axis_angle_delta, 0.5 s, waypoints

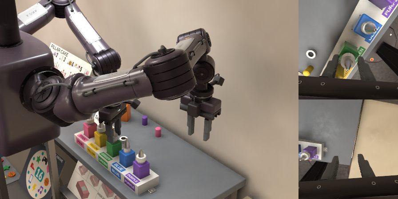R 466 -323 247, 0 0 -100, 23 -97 0, 42. L 383 8 112, 0 0 -100, -91 -41 0, 42. Base. Camera -328 -1072 920, 56 69 -46, 78 -63 0

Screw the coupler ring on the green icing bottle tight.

right position: 0.0 0.1 0.1; rotation: -0.22 -0.54 -0.81 0.3
left position: -0.1 0.1 -0.1; rotation: 0.01 0.00 1.00 63.2
base: 0.0 0.0 0.0
